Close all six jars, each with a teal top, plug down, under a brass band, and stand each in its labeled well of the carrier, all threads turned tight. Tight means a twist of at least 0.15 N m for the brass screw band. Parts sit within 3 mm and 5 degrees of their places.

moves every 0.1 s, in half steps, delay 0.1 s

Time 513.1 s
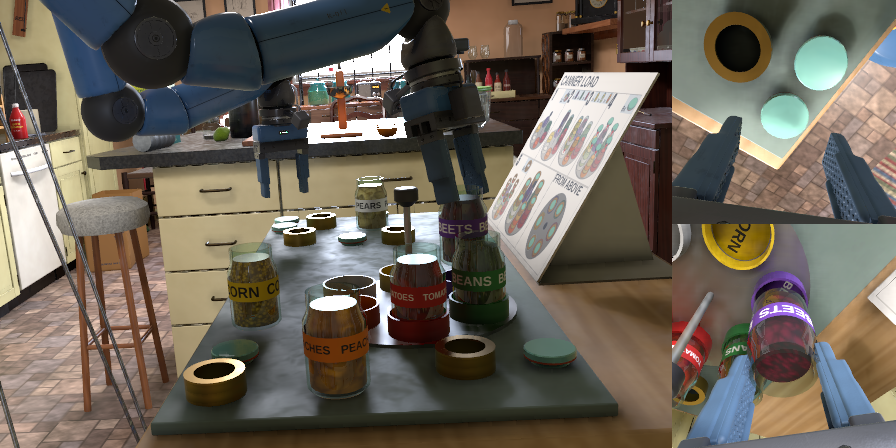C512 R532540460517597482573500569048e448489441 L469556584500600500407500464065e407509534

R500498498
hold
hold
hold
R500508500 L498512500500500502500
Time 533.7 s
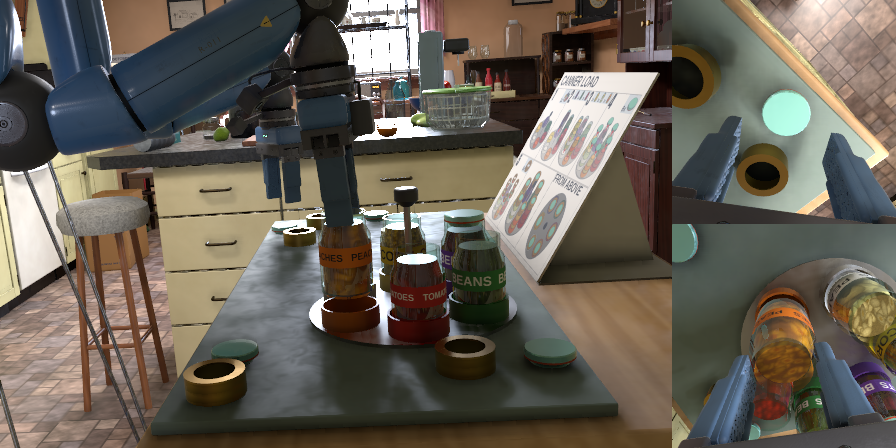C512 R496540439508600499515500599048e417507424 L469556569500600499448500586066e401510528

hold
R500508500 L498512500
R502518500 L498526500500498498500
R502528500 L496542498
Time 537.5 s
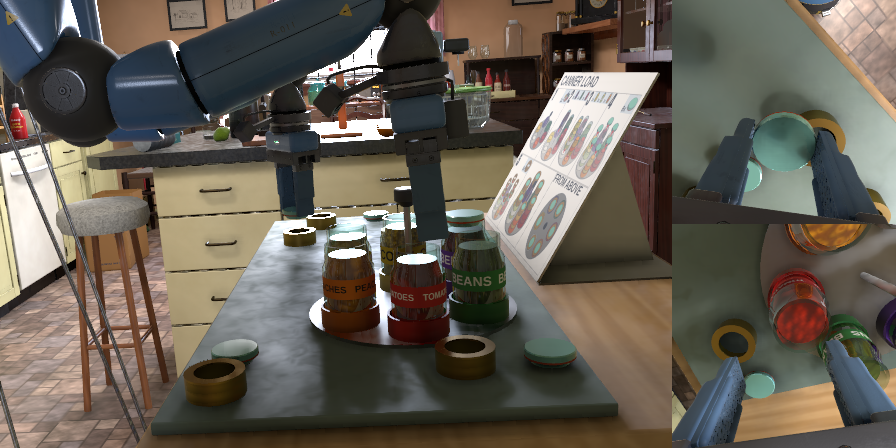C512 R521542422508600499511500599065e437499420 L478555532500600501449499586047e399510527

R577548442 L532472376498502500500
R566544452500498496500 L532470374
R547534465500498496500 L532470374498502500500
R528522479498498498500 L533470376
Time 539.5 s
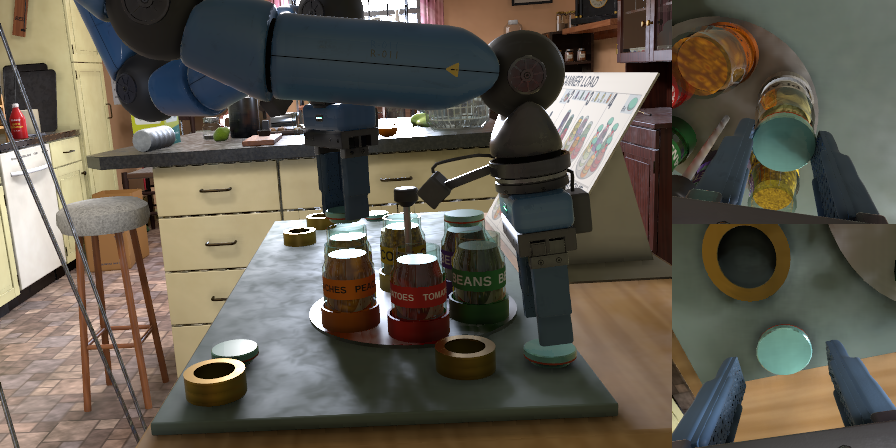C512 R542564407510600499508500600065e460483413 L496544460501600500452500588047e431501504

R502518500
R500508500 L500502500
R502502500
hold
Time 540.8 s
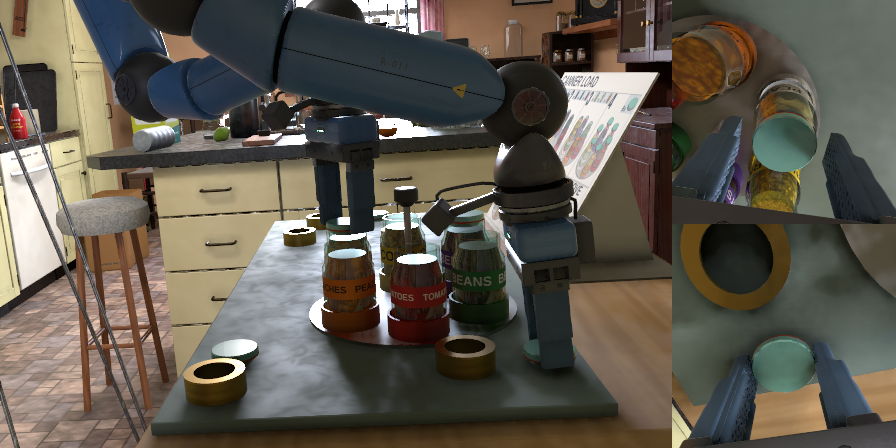C512 R543569407510600499508500600046e464478413 L496547460501600500452500588066e431501505

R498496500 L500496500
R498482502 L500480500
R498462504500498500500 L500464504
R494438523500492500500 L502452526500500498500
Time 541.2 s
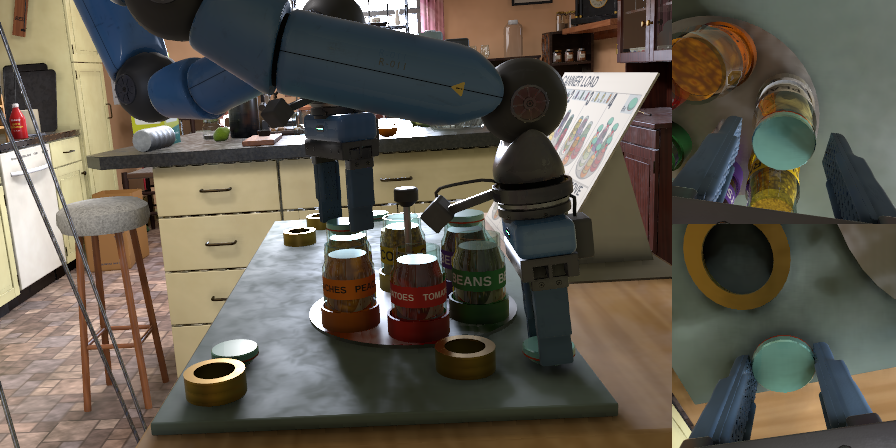C512 R542567407510600499508500600046e462480413 L496545460501600500452500588066e431501504

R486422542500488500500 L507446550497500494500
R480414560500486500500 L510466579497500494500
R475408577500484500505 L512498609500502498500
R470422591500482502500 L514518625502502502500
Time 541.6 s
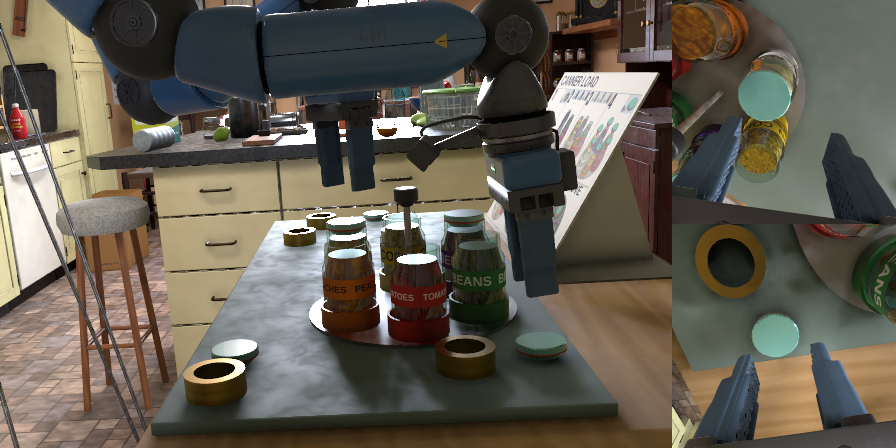C512 R540551415511599500501500600042e454488417 L498535470504600498452503588066e430503509

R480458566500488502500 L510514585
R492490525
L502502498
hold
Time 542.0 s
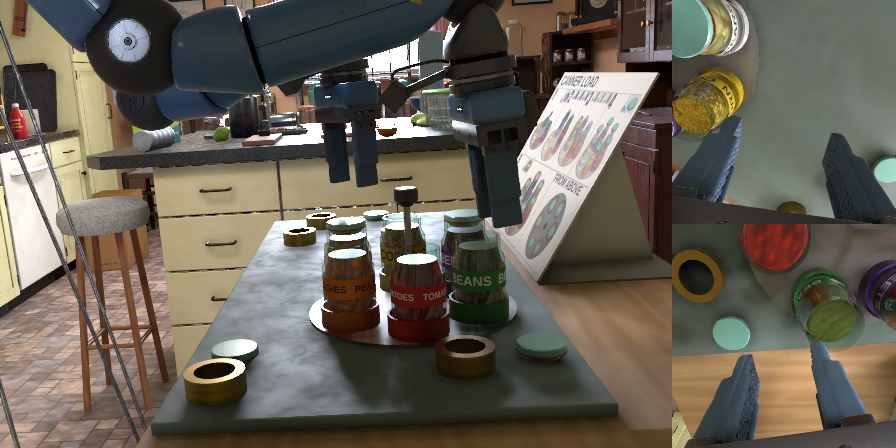C512 R536541428511599501492500600042e450491422 L500538488503600499453503588066e427505516

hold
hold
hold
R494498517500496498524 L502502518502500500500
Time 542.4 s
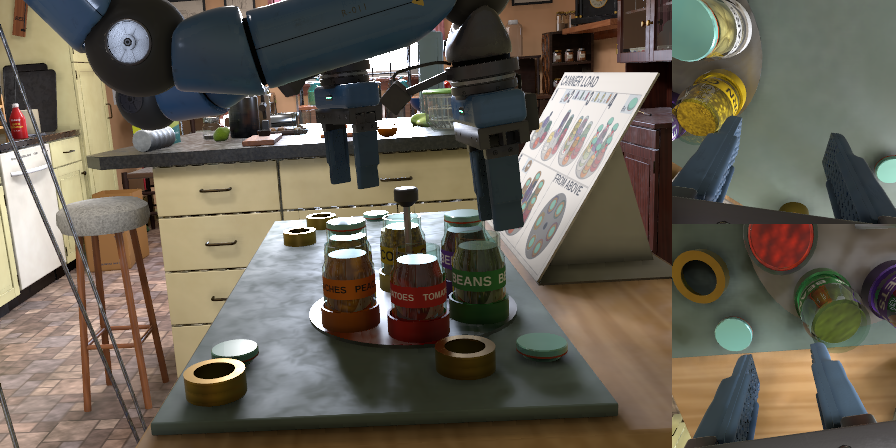C512 R536541427510599501492500600042e450491422 L500538487503600499453502588066e427505515

R487500535500492498500 L503506536
R476500563500488496500 L506512566502500502500
R466500590499482492500 L509516594
R458500608501478492500 L511518612500500502500
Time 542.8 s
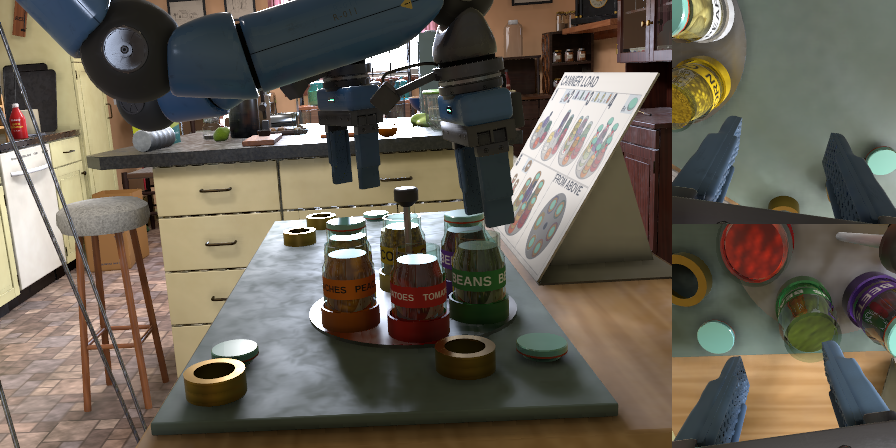C512 R533541435512599502487500599066e447493425 L501540495503600501453501588066e427505518

R457498617503476492500 L511520619
R455500619503476492500 L513520619
R455502619503476492500 L513520619
R457506617503476492500 L513522619
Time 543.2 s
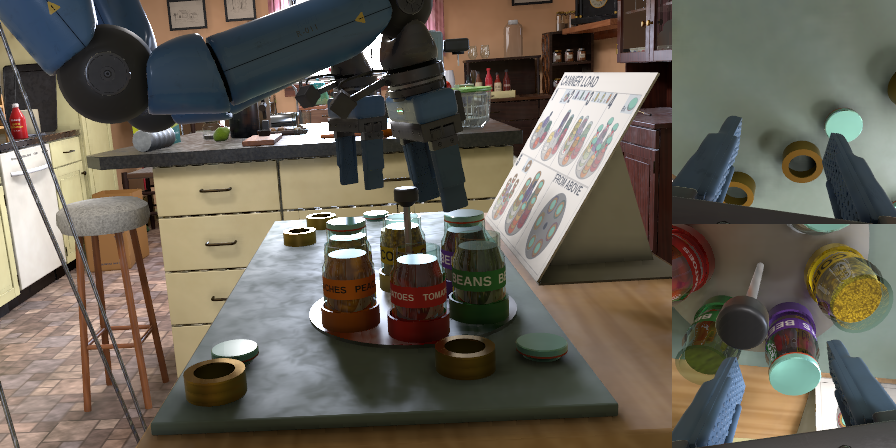C512 R524541460518598505469500595066e438498433 L504544521502600500453501588066e426506525

R457510617505476491500 L515522619500502502500
R457516615505476491500 L515520619
R457520615505476491500 L513520619
R457526617505474493500 L513520619
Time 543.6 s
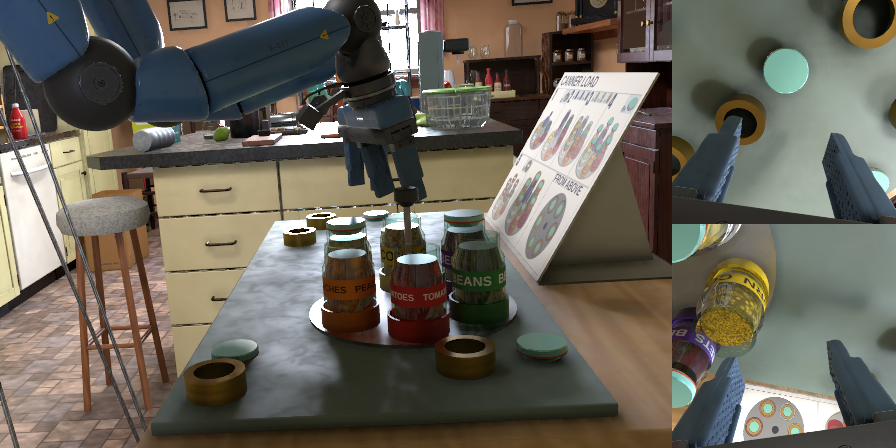C512 R514543486523597512452501588066e432499440 L507549547500600500454501589066e429505532

R457530615507474493500 L513520619
R457530615507476493500 L515518613
R456530613507476493500 L514516601
R458528608507478493500 L509510575
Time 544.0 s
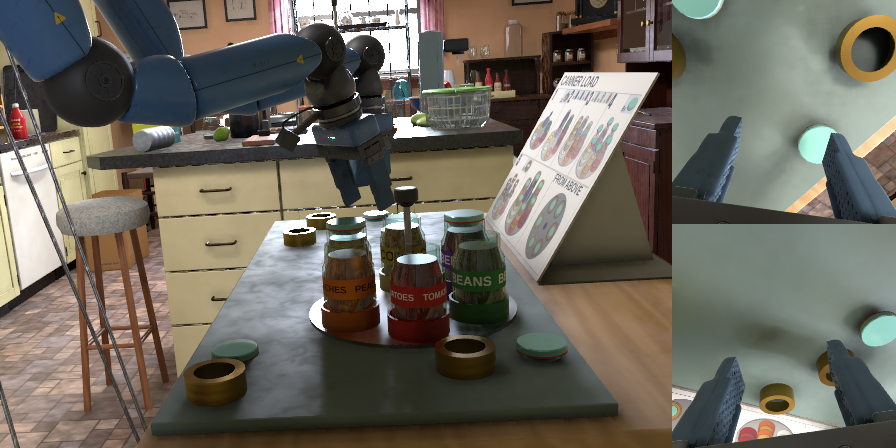C512 R504550511525595520437500577066e429498448 L510554573500600499454501589066e436501542

R463526598507480493500 L506506546
R473518571506484495500 L504502520
R482510542504490498500
R492504517
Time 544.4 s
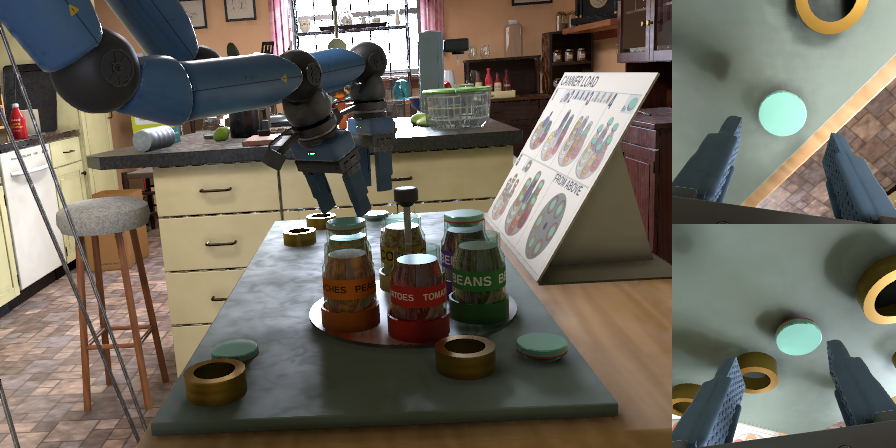C512 R496555532526593528426501567066e428495456 L511556585500600500454501589066e440498548

hold
R502498500 L500500498500500502500
L500500500
hold
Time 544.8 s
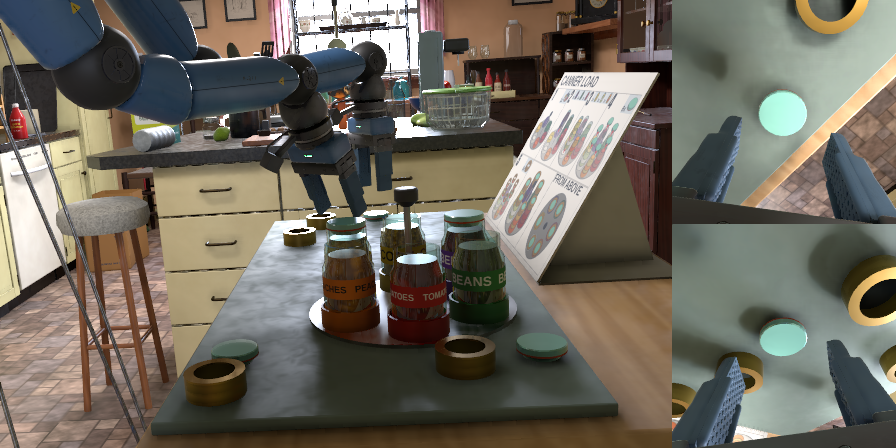C512 R495556535526592529425500566066e428494457 L511555584500600500454500589066e440497548

R500500500 L500500500
R504510504 L500512500
R507524507500498500500 L500526498500500498500
R511538511 L500540498
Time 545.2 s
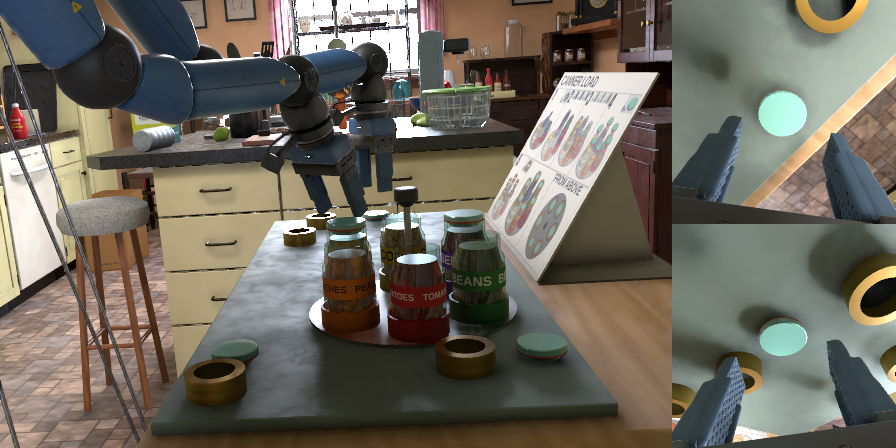C512 R496557535526592529425500566066e429494458 L511557585500600500454500589066e440497548

R513544513 L502550498
R513540513 L502544500
R509530509500500500476 L500532500500500500477
R505516506 L498518500
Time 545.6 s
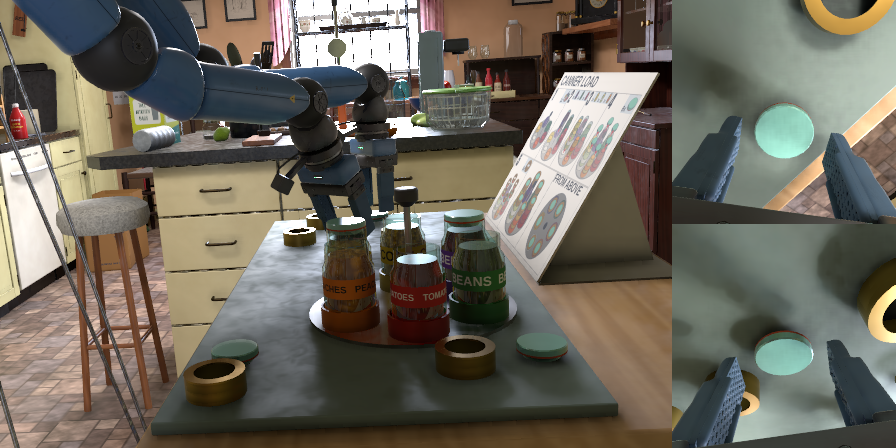C512 R499566538525592529424500565066e433489463 L511566584500600500454500589066e441497548

R500506502 L498508498
hold
hold
hold
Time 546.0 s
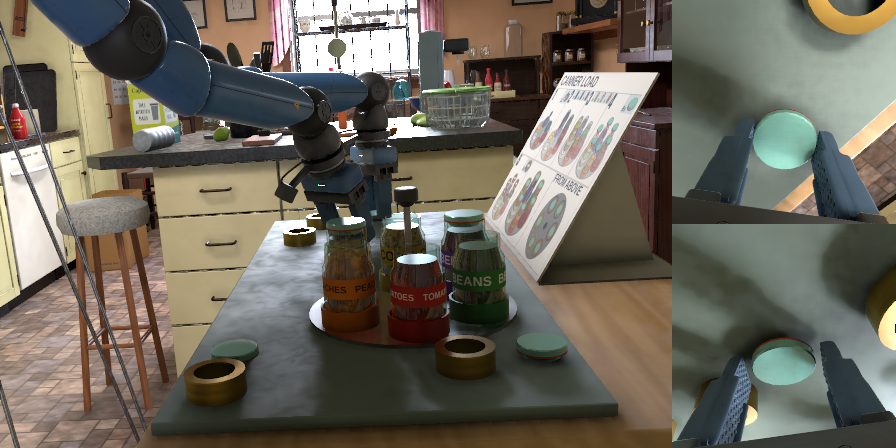C512 R499568539525592529424500565049e435487465 L511569584500600500454500589047e441497548

hold
hold
hold
R500484498 L500484500
R499470492500502500500 L501470492
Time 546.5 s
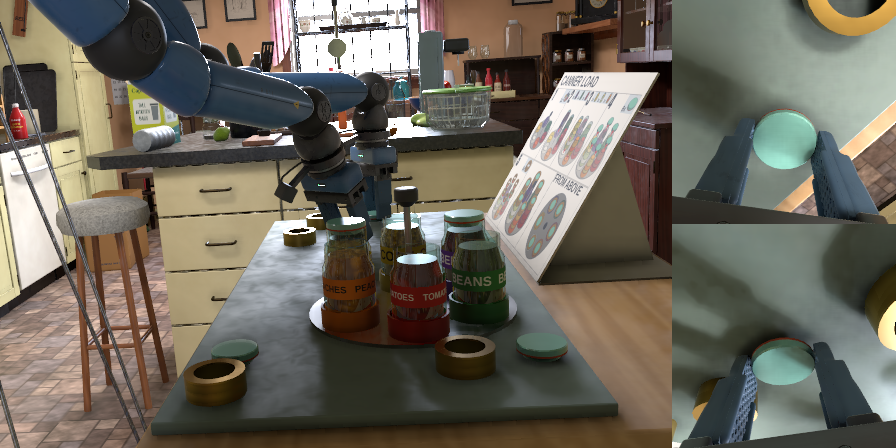C512 R499568539525592529424500565047e435487465 L511569584500600500454500589047e441497548

R499460466500504500500 L500464462500502500500
R498454434500506500500 L501462428500504500500
R497454408502508500500 L501464401500504500500
R498456392502510500500 L501468387500504500500
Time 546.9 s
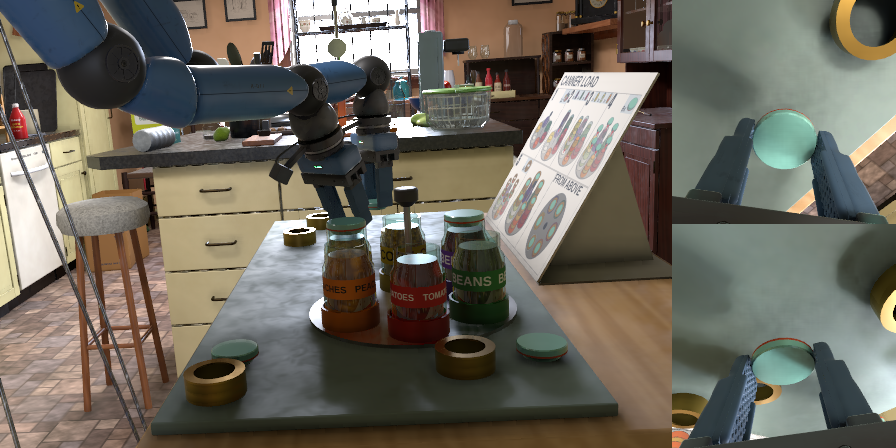C512 R499559529526592528426500568047e430494456 L512561574501600500456500590047e438499544

R497458386500510500500 L503470381500504500500
R497458388498510500500 L503472383498506500500
R498458390498510500500 L503474385498506502500
R498458392498510500500 L505472385498504502500
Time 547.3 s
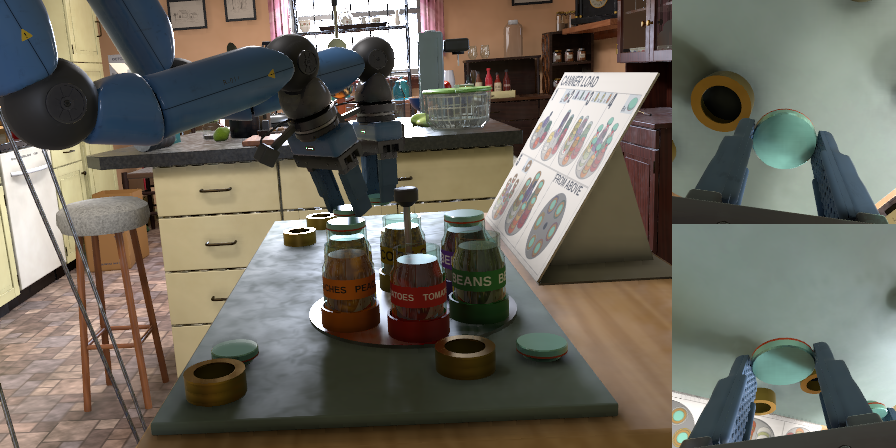C512 R498549504529592527432500573047e421504440 L512554548501600500459500591047e434503534

R498458390498510500500 L505470383498504500500
R497458388500510500500 L503470383498504500500
R497462386500510500500 L503472383500506500500
R499468384498510500500 L503472383500506500500
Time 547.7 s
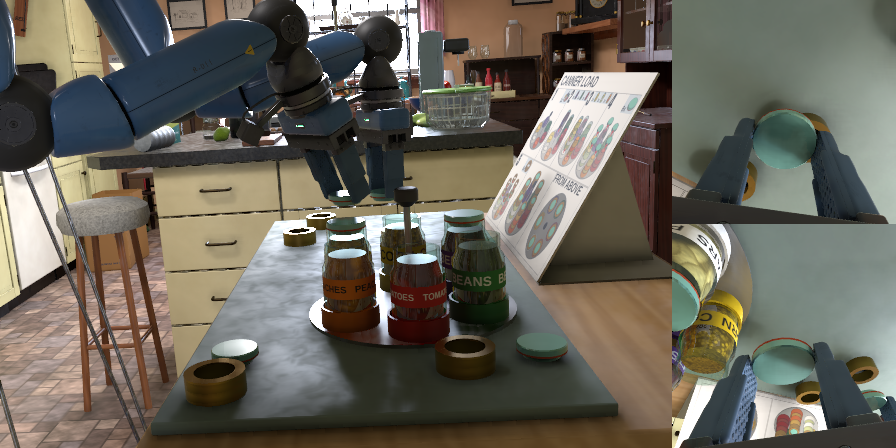C512 R498540480531592525437499578047e413508429 L513548522500600500462500593047e434503526

R499478382498512500500 L503470383498504500500
R497490382498512500500 L503470385498504500500
R497500388498510500500 L504474391498504500500
R498508398500508500500 L503474401500504500500
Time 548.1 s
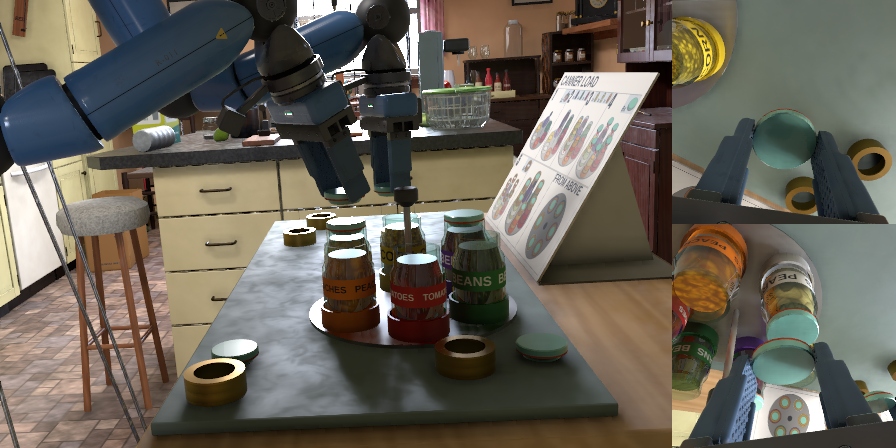C512 R497536454532592522444500583047e406509422 L514542496500600500466500594047e437501517

R499508424500506500500 L503480425500504500500
R499506452498504500500 L502488454
R500504478 L500494480
L500498496
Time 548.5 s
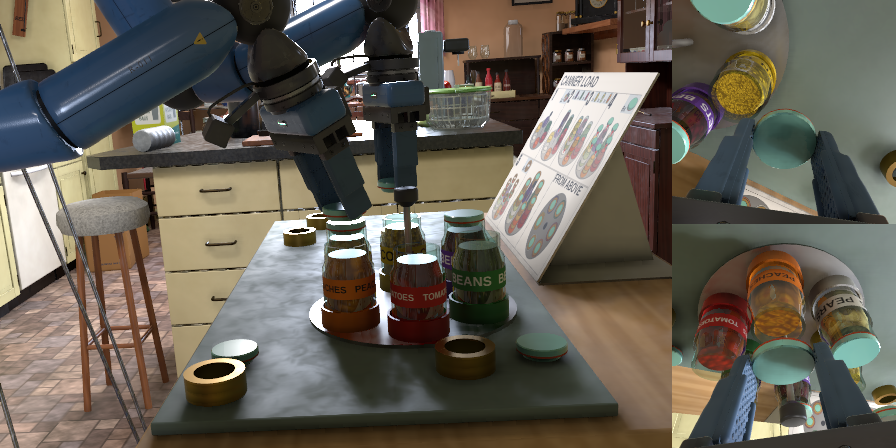C512 R497538440533592521447500585047e402510420 L514538482500600501467500595047e441498510

hold
hold
R500508500500502500500
R500518498
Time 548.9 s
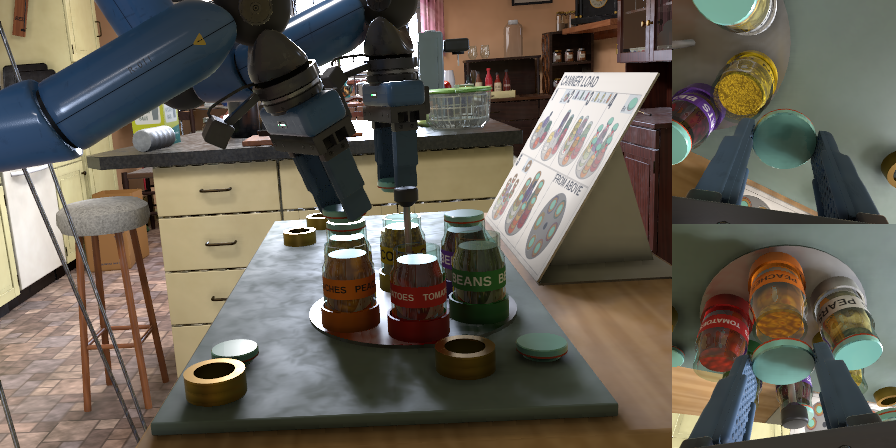C512 R497538440533592520447500585047e402510420 L514538482500600500467500595047e441498510

R500526500
R498530502
R498526502
R498520500
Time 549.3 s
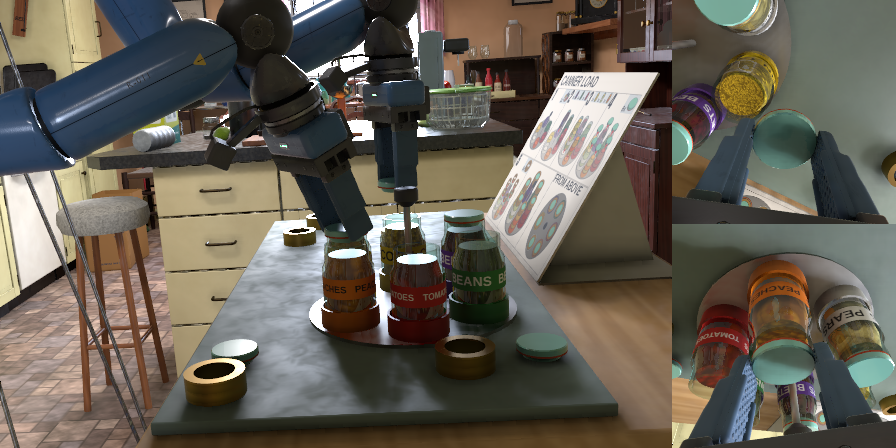C512 R497544440533592520448500585047e401510419 L514538482500600500467500595047e441498510

R500510500
hold
R500502500502500500500
hold
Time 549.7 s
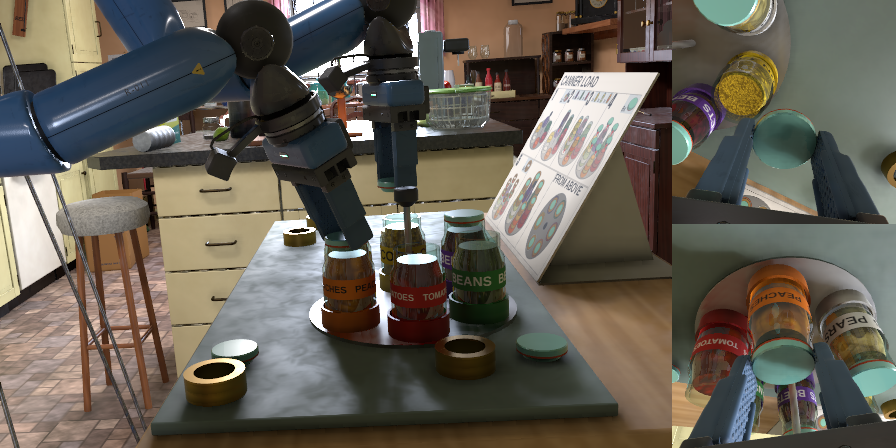C512 R497546440534592520448500585047e400510419 L514538482500600500467500595047e441498510

hold
R500502500500500500518
hold
hold
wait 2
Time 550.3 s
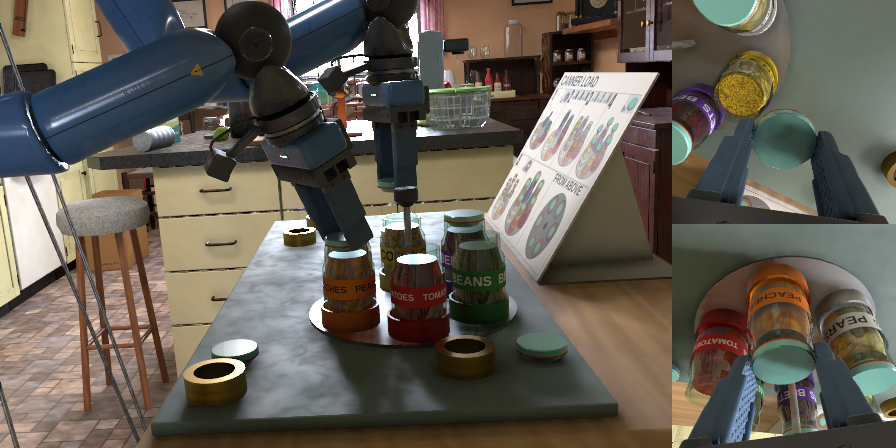C512 R497546440534592520448500585053e399510419 L514538482500600500467500595047e441498510

hold
R498496500
R498484500498500502500 L499498490500502500500
R494476497496496504500 L500500478500506500500
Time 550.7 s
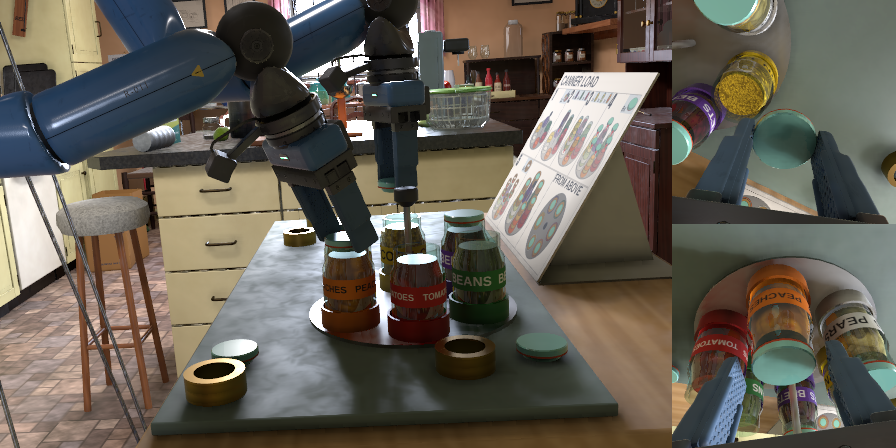C512 R497546440534592521448500585065e399510419 L514538482500600500467500595047e441498510

R468488479493488511500 L501500464500510500500
R438510460488478519500 L502500454500510500500
R417530446482472526500 L500500458500508500500
R406542441478470526500 L499498470498506500500
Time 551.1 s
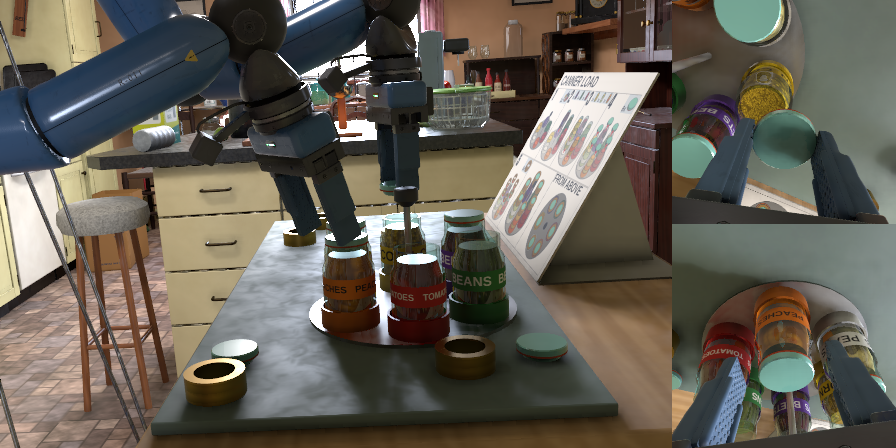C512 R490544435524595518440500580065e399510419 L514539475500600500473500596047e443496507

R408544442476472524500 L499498486
R421540449478474520500
R442528463483480516500
R466516477489488509500
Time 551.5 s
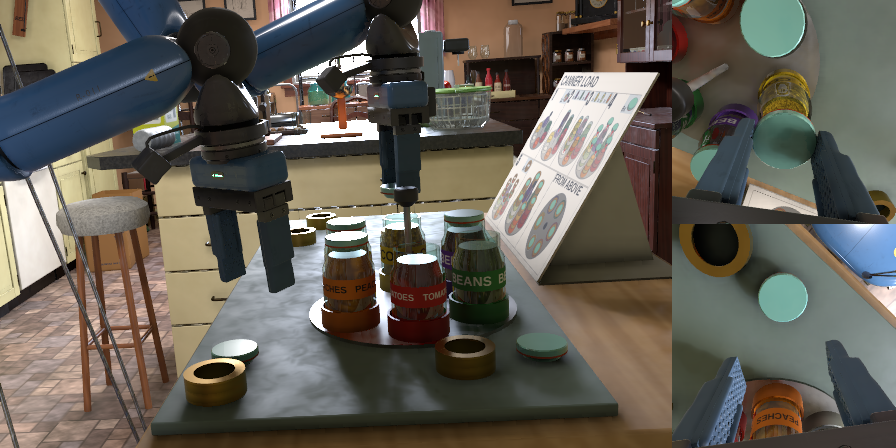C512 R471553423505600505425500566065e390510419 L514538471500600499476500597047e444495505

R485508487
hold
hold
hold
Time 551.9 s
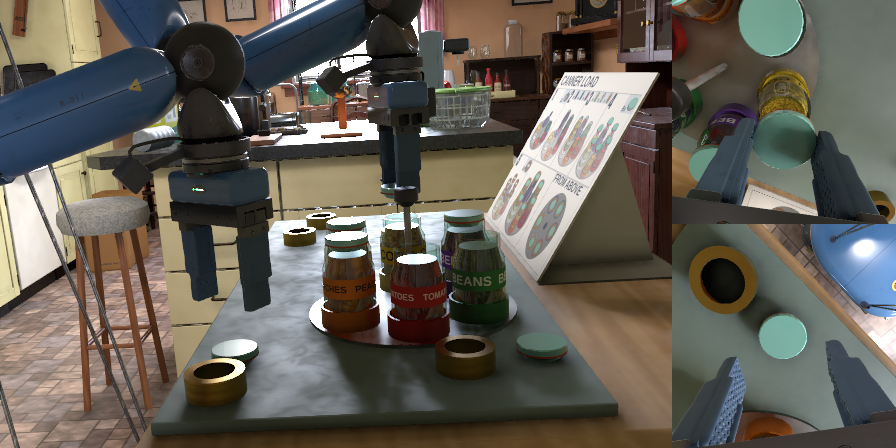C512 R466555420501600500421500562065e387510419 L514538471500600499476501597047e444495505

R498512500500500502500 L500508500502500500500
R498526500 L500518500502498500500
R500542500 L500526498
R500552498 L502528498
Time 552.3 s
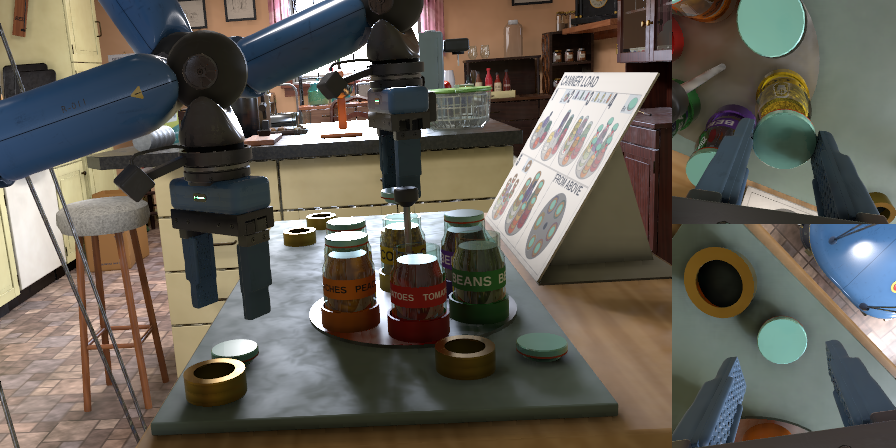C512 R466558420500600500421499562065e387510419 L514540471500600500475500597047e444495505

R498546498 L500526500
R498532500 L500518500
R500518500 L498510502
R500508500
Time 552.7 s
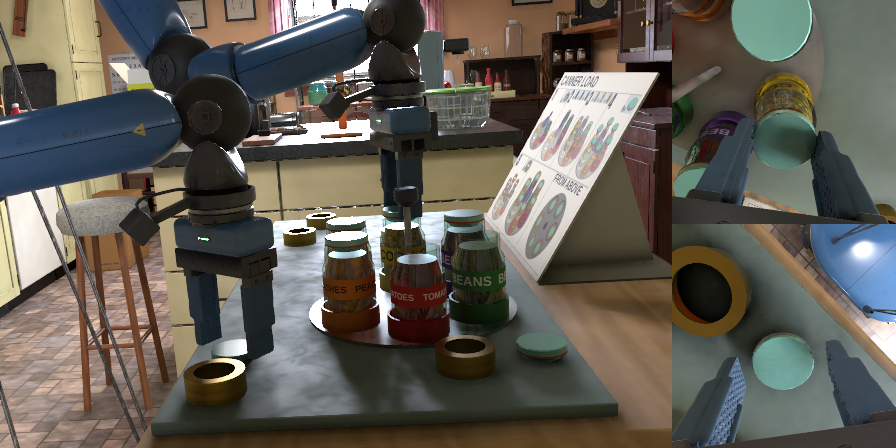C512 R466568419499600500421499562065e386510419 L515546470500600500475500597047e443496505

L500500500
hold
hold
hold
R500500500498500500478 L500500500500500500518
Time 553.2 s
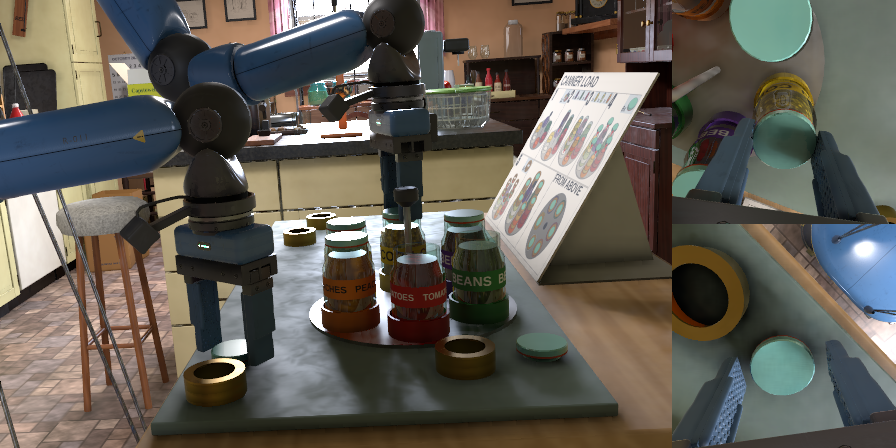C512 R466569419500600500421500562065e386510419 L515546471500600500475500597047e443496505

hold
hold
hold
hold
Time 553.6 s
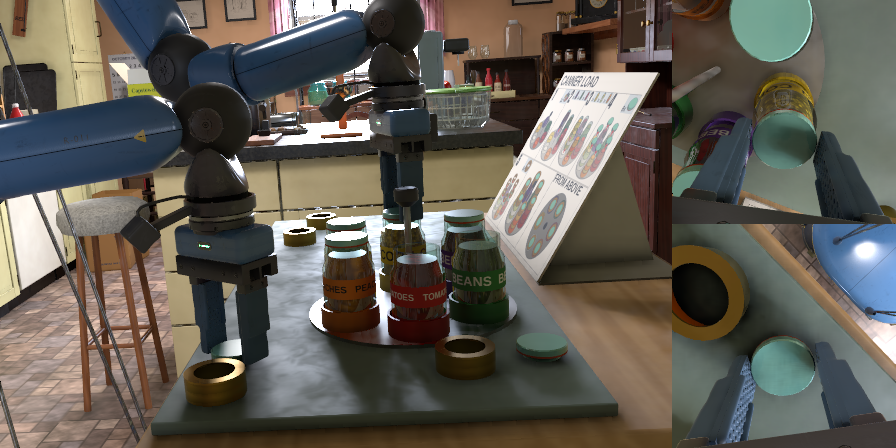C512 R466569419500600499421500562047e386510419 L515546471500600500475500597058e443496505

hold
R500496500 L500496500
R500482500500500500495 L500484500
R508464501 L503470508500502498510
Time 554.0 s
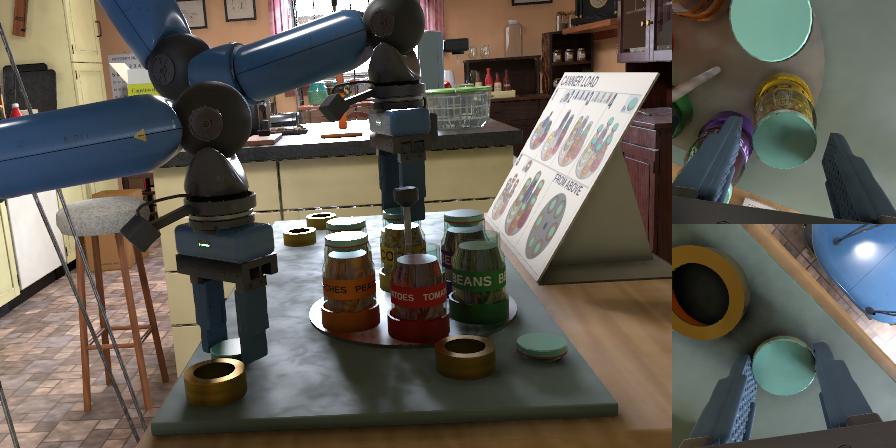C512 R466568419500600500421500562047e386510419 L515546471500600500475500597065e443496505

R537444509500502500500 L518464537502506496500
R568430514500506500500 L533466569502510496500
R590424518500508500500 L545484592502512496500
R598422521500508502500 L552506604502512496500
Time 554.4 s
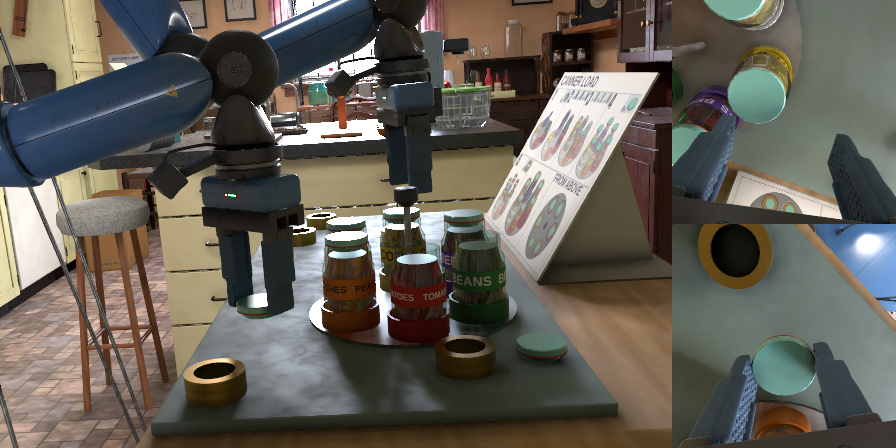C512 R476555421500600500423500564047e395510419 L519538481503600501480500598075e444496508

R605424522502508498500 L554524605501512494500
R607432522501508494500 L552536604501512494500
R604452520500506498500 L548542600501512494500
R600472519500506504500 L545544598501514492500
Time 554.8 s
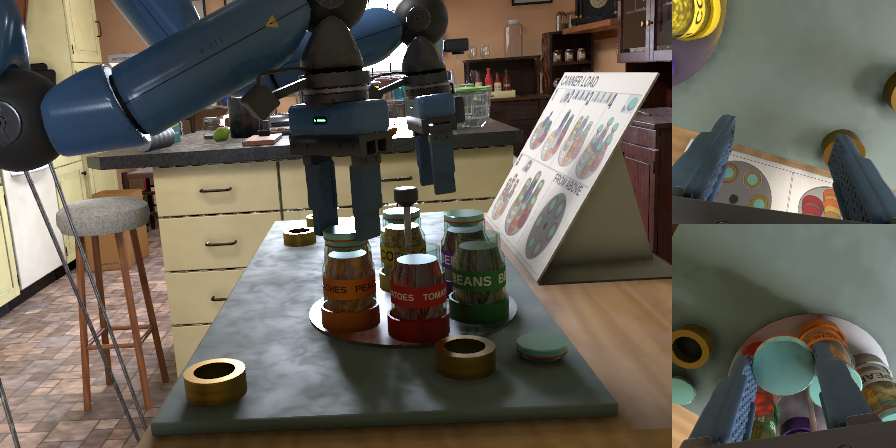C512 R499540426501600500427501568047e419507420 L531545504507600501490500599075e448495517

R576490515500506502500 L545544592501512492500
R547502512500504500500 L542540582501510494500
R521506506 L530528561502508496500
L516516537500506496500
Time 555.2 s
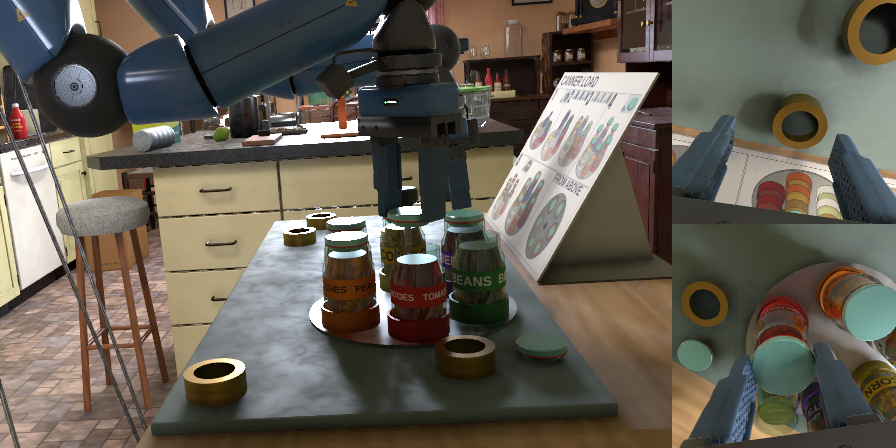C512 R514539429499600500429499571047e437500422 L541554523511599501498500600075e453492524

R498498498 L507506515
hold
hold
hold
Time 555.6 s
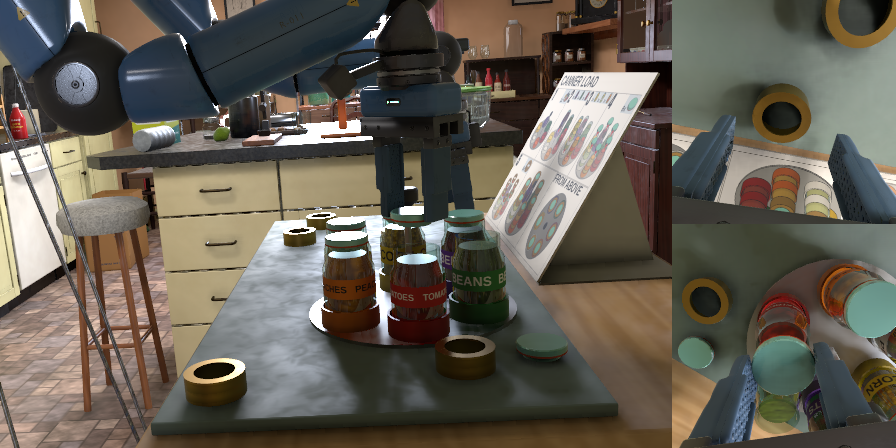C512 R514539429499600500429500571047e437499422 L542555527512599500500500600075e455490527

hold
hold
hold
hold
L498500498
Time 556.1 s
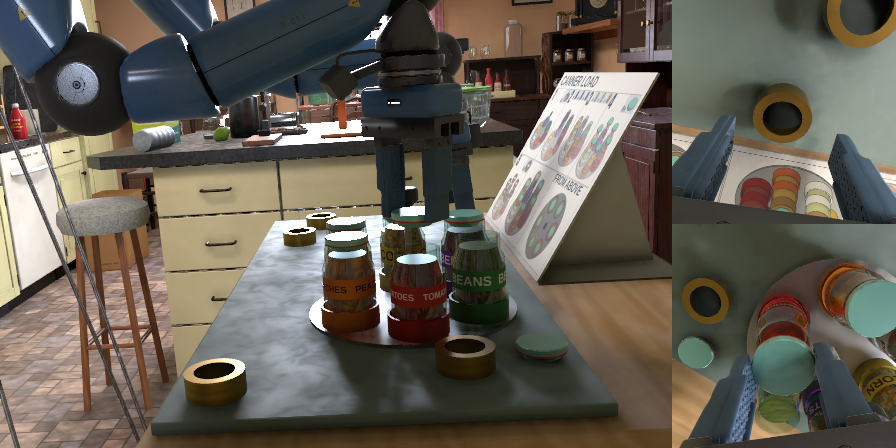C512 R514539429499600500429499571047e437499422 L542556527512599500500500600075e455491527

hold
hold
hold
R500508500 L502512500
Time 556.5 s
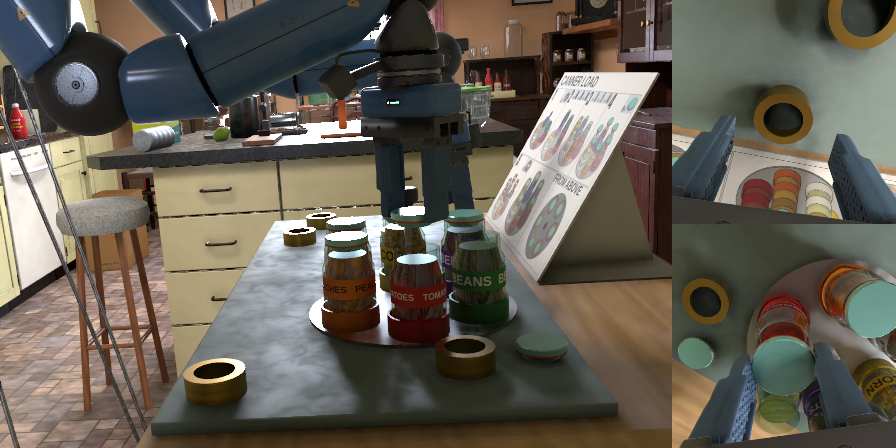C512 R514539429499600500429499571047e437499422 L542556526512599500500500600075e455491527

R500520500500500498500 L504526500
R500526500 L504542500500500502500
R500528500 L506550499
R500526500 L506544499
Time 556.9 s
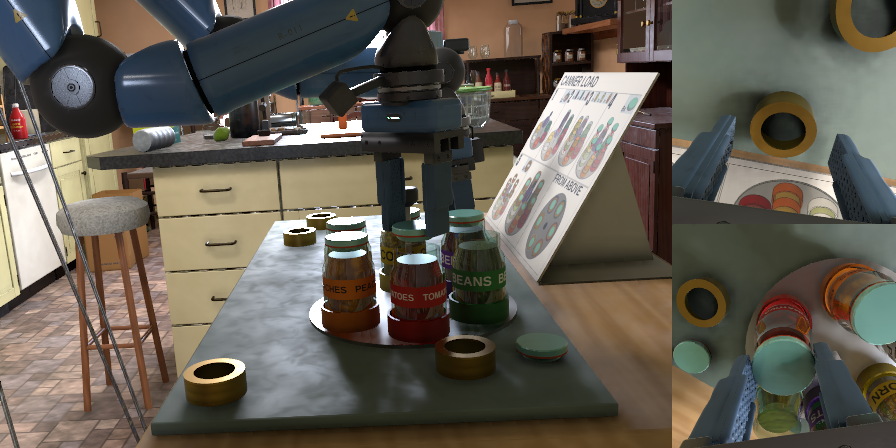C512 R514543429500600500429500571047e436500422 L543563526511599500500500600075e457489527

R500520500 L504532500
R500510500 L502518500
L500508500
hold
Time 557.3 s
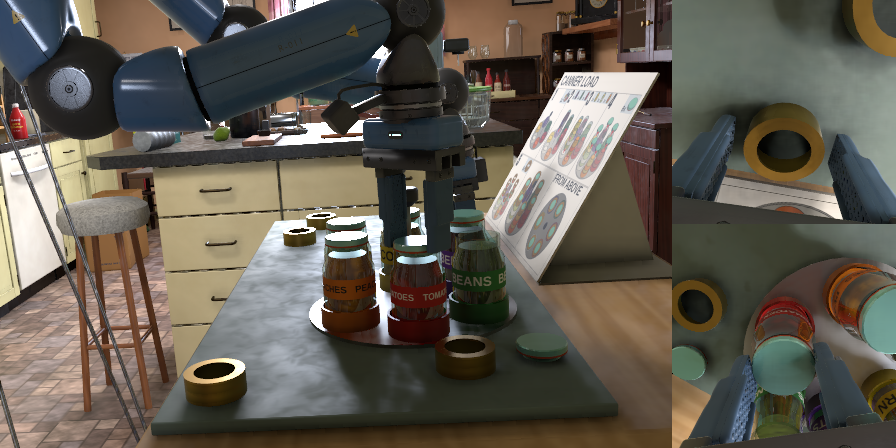C512 R514547429500600500429500571047e436500422 L544569526512599500500500600075e461485526

hold
R498502500500500500518 L500500500500500500470
hold
hold
hold
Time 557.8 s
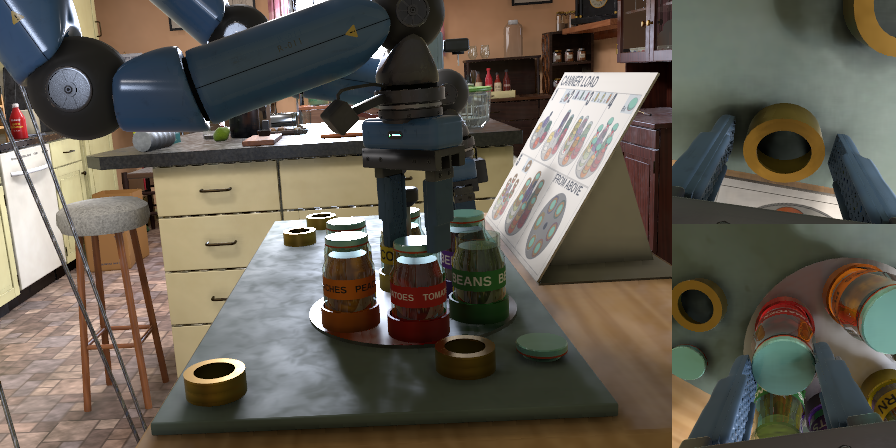C512 R514547429500600500429500571053e435500422 L544569526512599500500500600075e461485526

hold
hold
R500496500 L500496500
R500486500500502500500 L500482498500496500500
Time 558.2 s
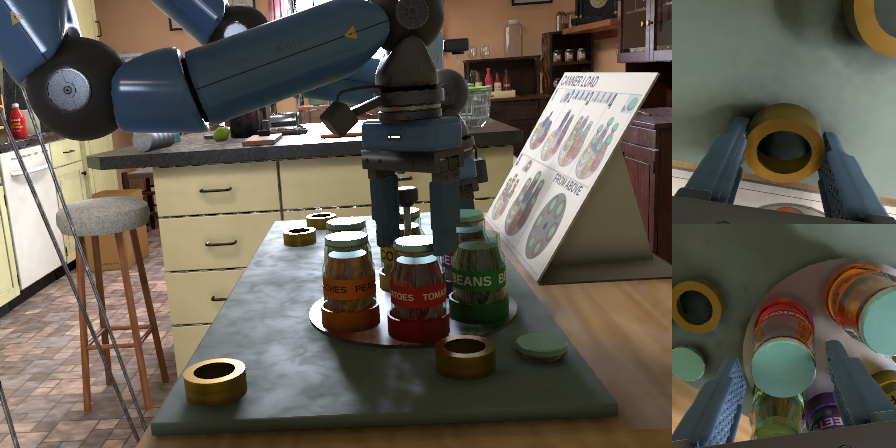C512 R514547429500600500429500571065e435500422 L544569526512599500500500600055e461485526

R502470498500504500500 L497464490500492500500
R507446493502508498500 L492452459500478500500
R517432486502516498500 L486446421500462500500
R543466468504528498500 L484442397502454500500
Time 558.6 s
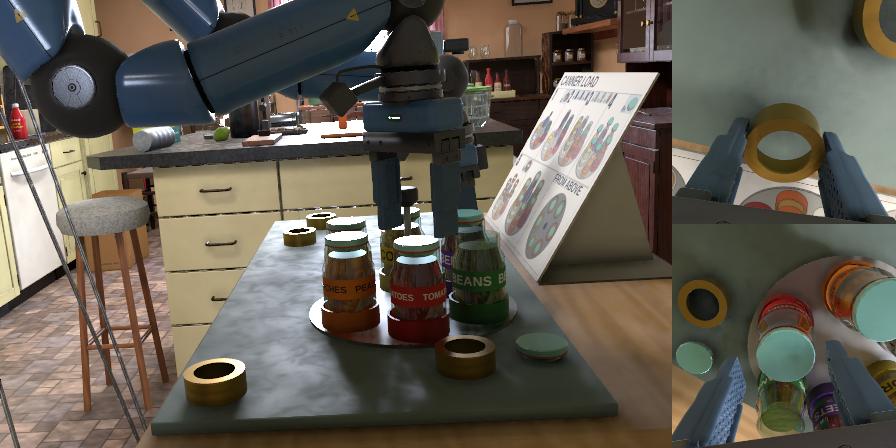C512 R515540429501600500432500573065e437500422 L543563522512599501491500600055e458488525

R570514449504536496500 L481444387500450500500
R575552445503538494500 L481444383500448500500
R572568449503538492500 L483446383500448502500
R562568454503536492500 L481450383500446502500
